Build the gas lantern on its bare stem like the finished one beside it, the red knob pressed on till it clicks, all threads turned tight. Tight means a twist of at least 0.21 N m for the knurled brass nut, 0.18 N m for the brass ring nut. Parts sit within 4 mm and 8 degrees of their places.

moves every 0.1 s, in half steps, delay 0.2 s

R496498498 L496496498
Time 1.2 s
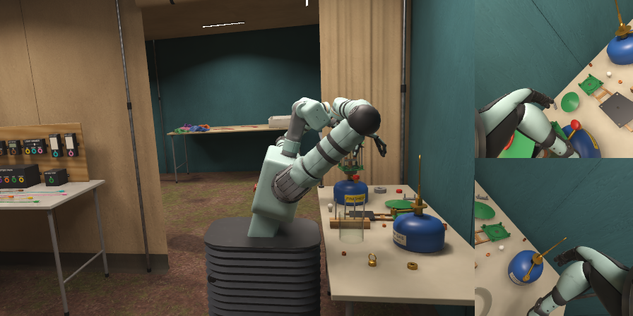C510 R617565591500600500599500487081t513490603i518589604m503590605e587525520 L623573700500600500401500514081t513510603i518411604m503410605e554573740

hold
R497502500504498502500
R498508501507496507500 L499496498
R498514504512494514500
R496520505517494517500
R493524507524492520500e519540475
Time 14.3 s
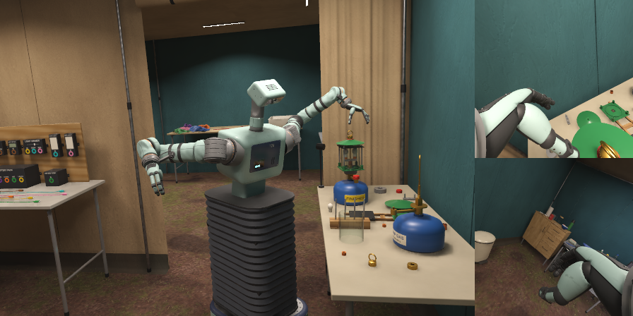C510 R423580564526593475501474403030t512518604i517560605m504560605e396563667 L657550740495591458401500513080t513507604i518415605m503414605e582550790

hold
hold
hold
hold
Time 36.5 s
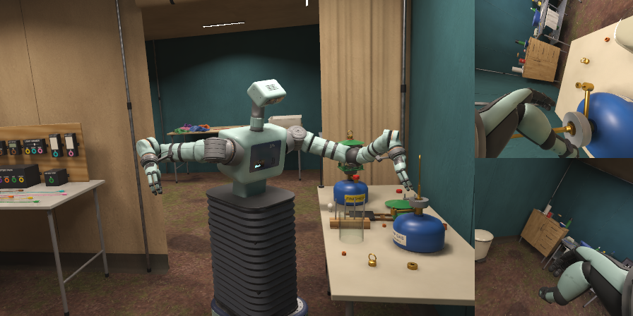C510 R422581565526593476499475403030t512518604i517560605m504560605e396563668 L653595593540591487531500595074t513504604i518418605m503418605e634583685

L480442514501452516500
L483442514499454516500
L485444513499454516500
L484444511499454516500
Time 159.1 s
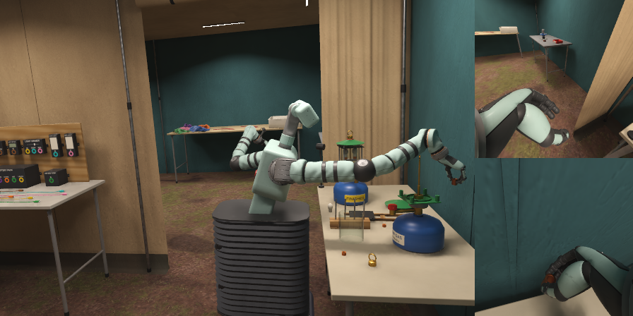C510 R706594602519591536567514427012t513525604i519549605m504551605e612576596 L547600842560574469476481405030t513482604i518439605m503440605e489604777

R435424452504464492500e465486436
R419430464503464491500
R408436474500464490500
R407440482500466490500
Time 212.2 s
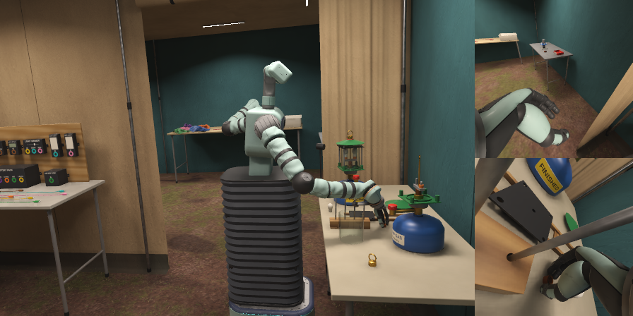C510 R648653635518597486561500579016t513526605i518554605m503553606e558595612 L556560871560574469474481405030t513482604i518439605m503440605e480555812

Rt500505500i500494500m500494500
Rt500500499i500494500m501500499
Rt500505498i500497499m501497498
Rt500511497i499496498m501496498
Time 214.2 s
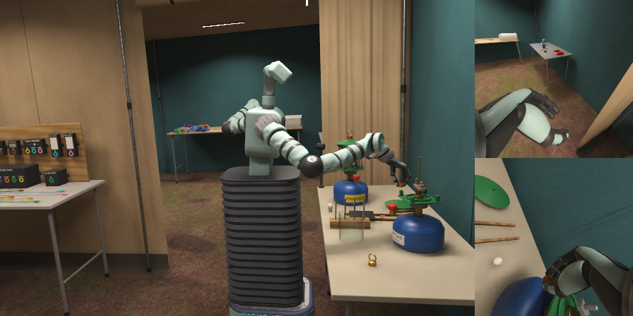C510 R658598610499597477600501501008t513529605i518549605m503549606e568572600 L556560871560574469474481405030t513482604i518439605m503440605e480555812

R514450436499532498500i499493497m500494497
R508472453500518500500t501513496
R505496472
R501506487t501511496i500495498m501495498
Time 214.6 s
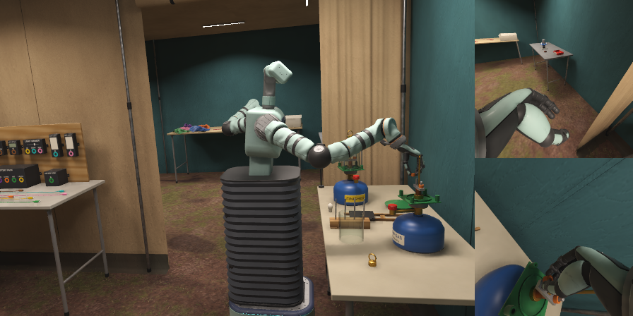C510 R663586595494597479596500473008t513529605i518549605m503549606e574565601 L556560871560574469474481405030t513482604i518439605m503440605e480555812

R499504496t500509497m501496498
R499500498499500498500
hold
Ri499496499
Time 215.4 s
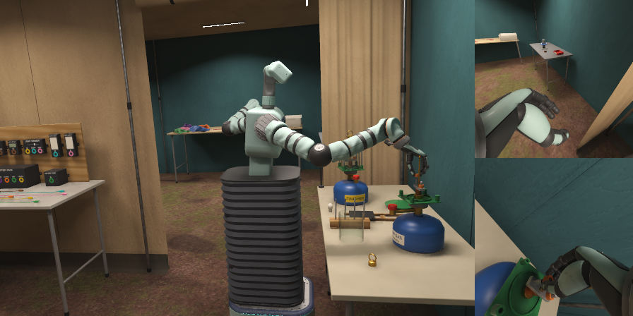C510 R663587593494597478596500472008t513529605i518550605m503550606e573565601 L556560871560574469474481405030t513482604i518439605m503440605e480555812

R497500500502500499500
R496504501502500496500
R496504501
R497504500
R497506500
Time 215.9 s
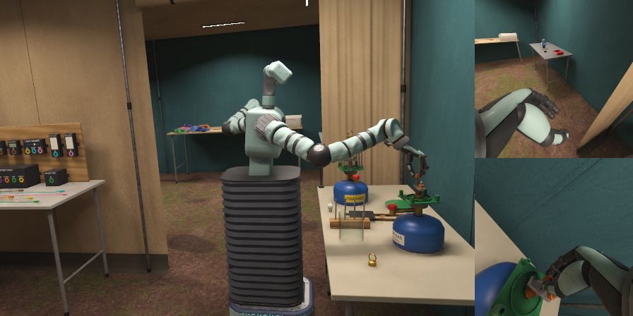C510 R663588593495598479596499472008t513529605i518550605m503550606e572566600 L556560871560574469474481405030t513482604i518439605m503440605e480555812

R498508501
R500508500
R499508498
R497508500
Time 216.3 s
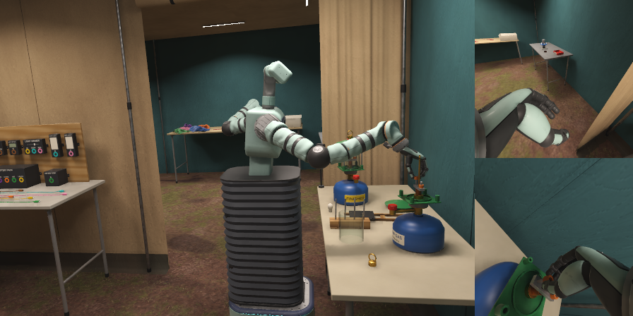C510 R663590593495598479596499472008t513529605i518550605m503550606e572567600 L556560871560574469474481405030t513482604i518439605m503440605e480555812

R498508501
R498508501
R497508500
R496506501
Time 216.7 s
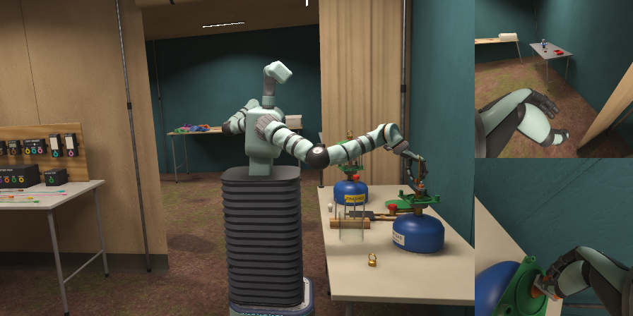C510 R663593593495598479596499472008t513529605i518550605m503550606e571568600 L556560871560574469474481405030t513482604i518439605m503440605e480555812

R496506501
hold
R497500500
R497498500
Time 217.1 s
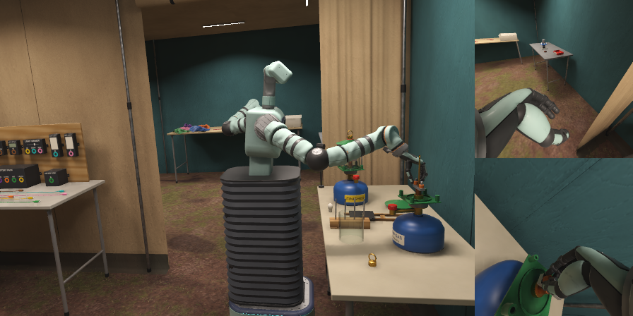C510 R662595593495598479596499472008t513529605i518550605m503550606e571569600 L556560871560574469474481405030t513482604i518439605m503440605e480555812

hold
hold
Rt501507498i500496499m500497499
R500498500t500502500i500499500m500499500
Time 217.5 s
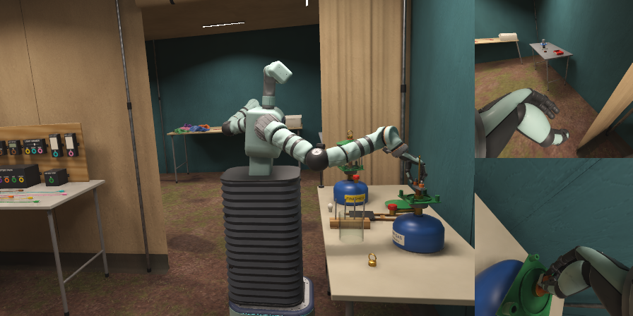C510 R662595593495598479596499472008t513529605i518550605m503550606e570569600 L556560871560574469474481405030t513482604i518439605m503440605e480555812

R501498502t500499500i500501500m500501500
R502498506t500499500i500501500m500501500
R508498519t500498500i500502500m500502500
R516498533t500498500i500503500m500503500
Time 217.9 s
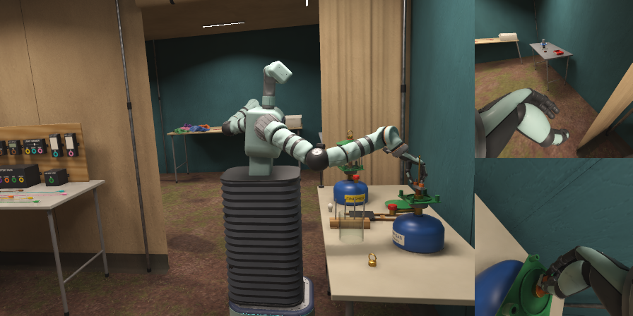C510 R662595593495598479596499472011t513527605i518551606m503551606e571569601 L556560871560574469474481405030t513482604i518439605m503440605e480555812

R516502555504498499500t500495500i500506500m500506500
R510508571509496499500t500490500i500511500m500510500
R495528574514494495500
R483550573517494496500
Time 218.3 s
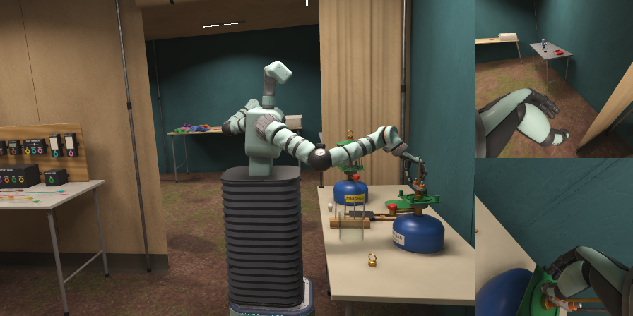C510 R666596605496598482596499473022t513522605i518557606m503557606e575571605 L556560871560574469474481405030t513482604i518439605m503440605e480555812

R482564566519492496500
R488574560519490496500
R493582549519492496500
R499588540520492498500
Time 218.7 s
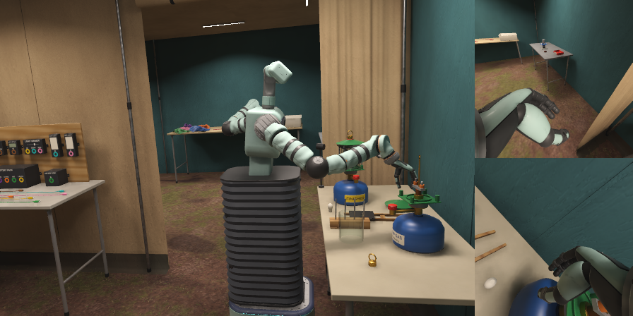C510 R663610620500600495598499479033t513517605i518563606m503562606e570581607 L556560871560574469474481405030t513482604i518439605m503440605e480555812

R501590533520492498500
R501586529518492497500
R500574522512494496500
R499558513508498497500
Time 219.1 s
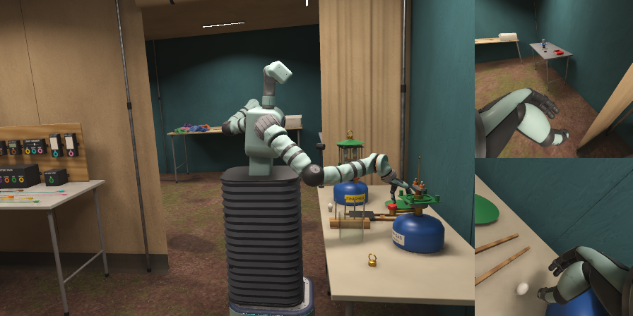C510 R663631629501599510599501485034t513516605i518563606m503562606e567589613 L556560871560574469474481405030t513482604i518439605m503440605e480555812

R499538506
R500520503
R500508500
R499502498
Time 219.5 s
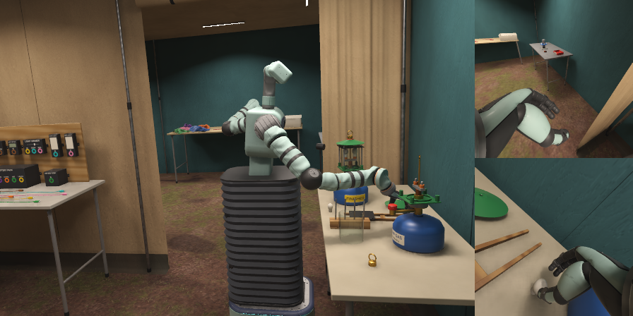C510 R663640631502599514599500486034t513516605i518563606m503562606e567592616 L556560871560574469474481405030t513482604i518439605m503440605e480555812

hold
hold
R500506500500498500500
R500516500
R499524498
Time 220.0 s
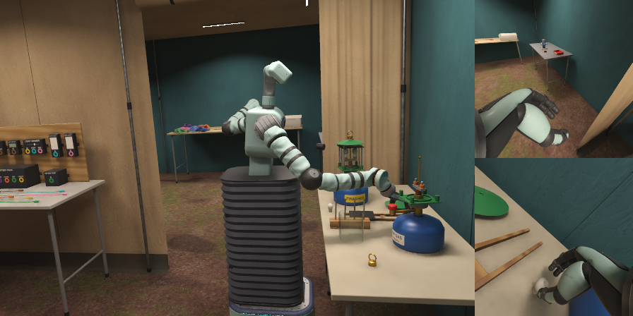C510 R663641631502599513599500486034t513516605i518563606m503562606e567592616 L556560871560574469474481405030t513482604i518439605m503440605e480555812

R499526498
R499520498
R500512500
hold
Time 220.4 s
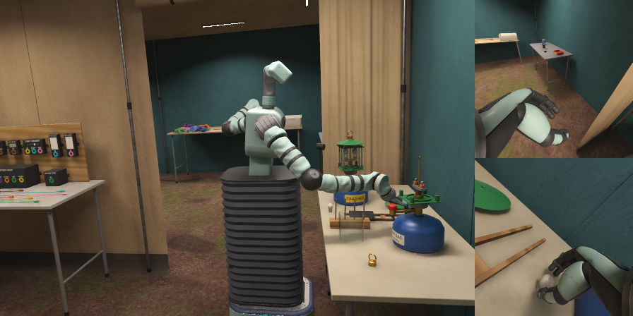C510 R663647631502599513599500487034t513516605i518563606m503562606e567593618 L556560871560574469474481405030t513482604i518439605m503440605e480555812

hold
R497498500
hold
hold
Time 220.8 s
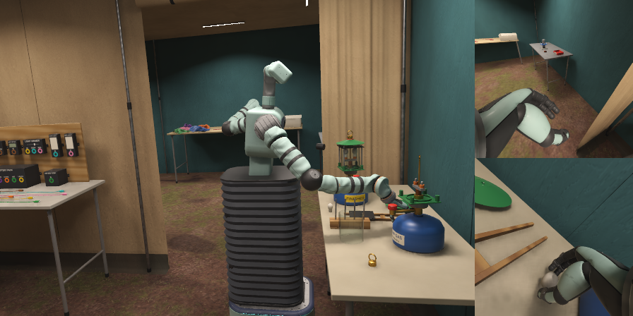C510 R663648631502599513599500487034t513516605i518563606m503562606e567594618 L556560871560574469474481405030t513482604i518439605m503440605e480555812

hold
Rt500507500i500494500m500494500
hold
Rt500507499i500494499m500493499
Rt500506499i500494499m500493499
Rt500500499i500495500m500498500
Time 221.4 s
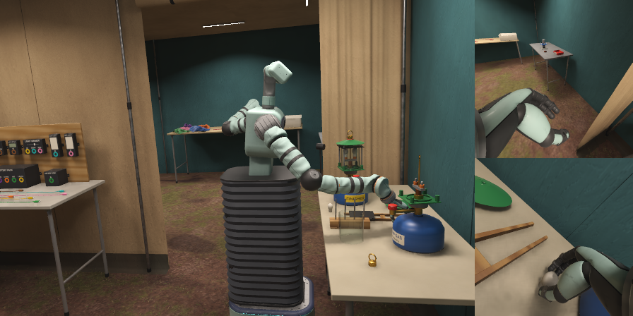C510 R663648631502599513599500487023t513522605i518558606m503557606e567594618 L556560871560574469474481405030t513482604i518439605m503440605e480555812

Rt500502499i499500500m500499499
Rt500507498i499498499m501498498
Rt501509498
R498486497i500497499
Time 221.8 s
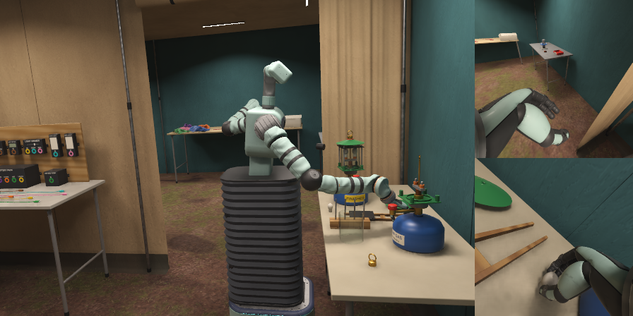C510 R663648631502599513599500487021t513522604i518556605m503555606e567594618 L556560871560574469474481405030t513482604i518439605m503440605e480555812

R491466494t500506499
R479446488503498500500
R466430475503496500500
R450418467500494500500
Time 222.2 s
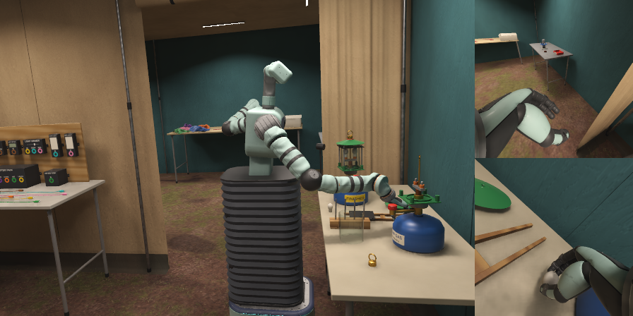C510 R662644630502599514599500487020t513523604i518556605m504556605e565593614 L556560871560574469474481405030t513482604i518439605m503440605e480555812

R440412459500492500500
R432412455500490500500
R430414451501490502500
R433414446501490502500
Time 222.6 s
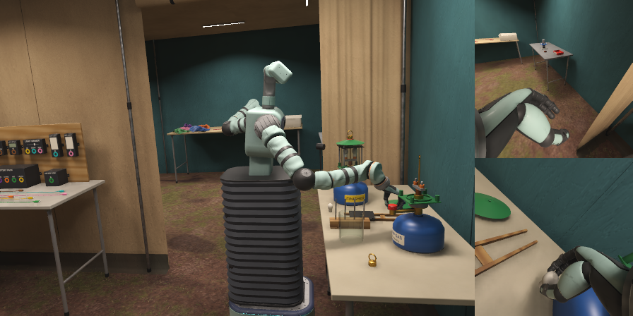C510 R650626622502599514600499492020t513523604i518556605m504556605e553586601 L556560871560574469474481405030t513482604i518439605m503440605e480555812

R439414440501488502500
R448418429501488502500
R463422419501490502500
R484430407501490502500
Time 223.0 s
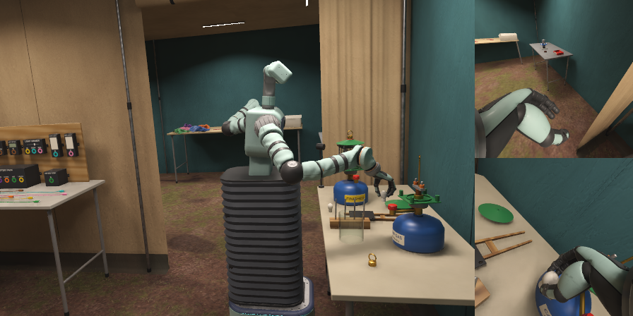C510 R636608610500599514600500500020t513523604i518556605m504556605e540573589 L556560871560574469474481405030t513482604i518439605m503440605e480555812

R507442398500490500500
R531450401500490500500e550478502
R554450409498490501500
R575448436498492501500
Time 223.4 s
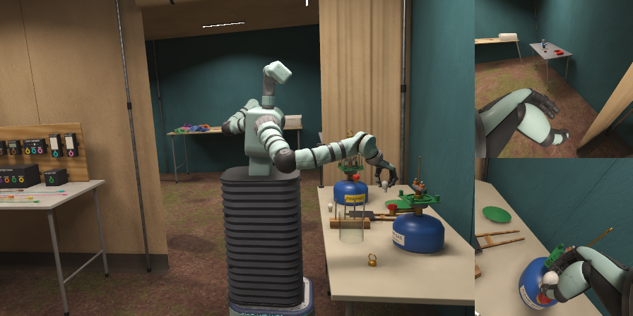C510 R635594589499599514600500508020t513523604i518556605m504556605e543564587 L555560871560574469474481405030t513482604i518439605m503440605e480555812

R590446472497492500500
R589454499497494500500
R577468512497496500500
R556484514
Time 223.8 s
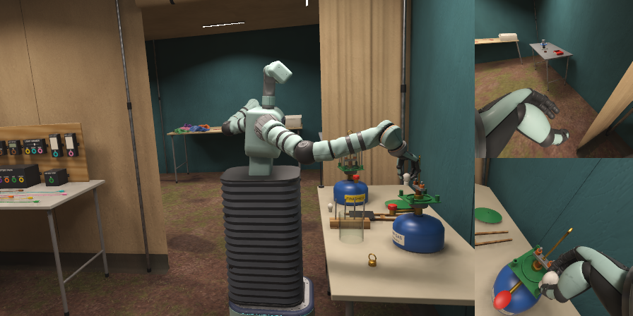C510 R651583577498599515599500515020t513523604i518556605m504556605e568556594 L556560871560574469474481405030t513482604i518439605m503440605e480555812

R530502508497500500500
R512508504
R504504502
hold
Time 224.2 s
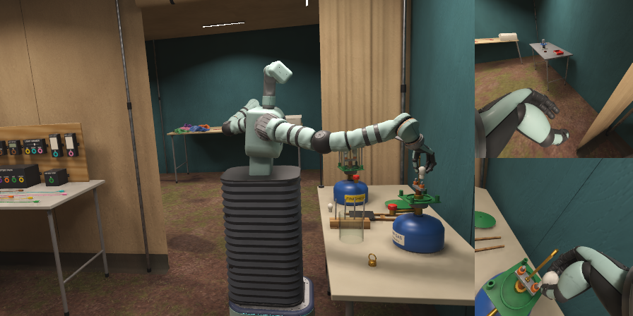C510 R661582579497599514599500517020t513523604i518556605m504556605e577552599 L556560871560574469474481405030t513482604i518439605m503440605e480555812

hold
hold
hold
hold
hold
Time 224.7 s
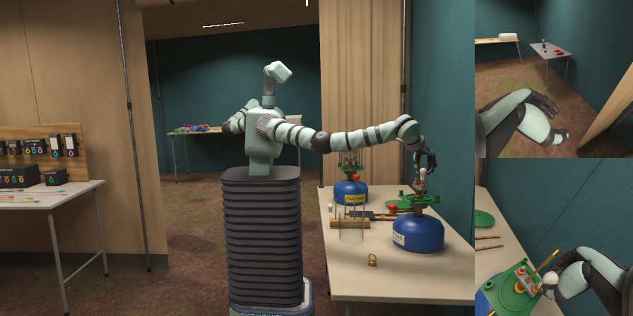C510 R662582580498599514599500516020t513523604i518556605m504556605e577552599 L556560871560574469474481405030t513482604i518439605m503440605e480555812

hold
R497498502
R495502506500500497500
R495504506
R495504503
R498504501502500499500
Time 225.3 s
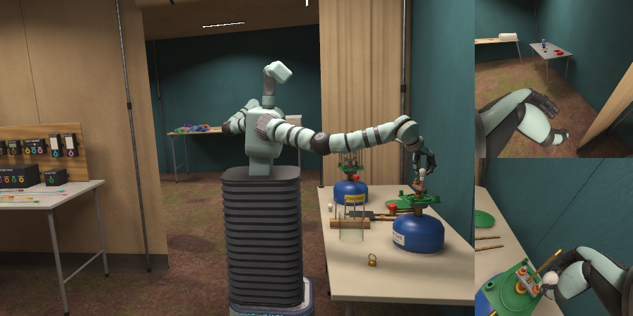C510 R661583580499599514599499516020t513523604i518556605m504556605e575554598 L556560871560574469474481405030t513482604i518439605m503440605e480555812

R498506501
R498508501t501506499m499497500
R498506501
R498504501
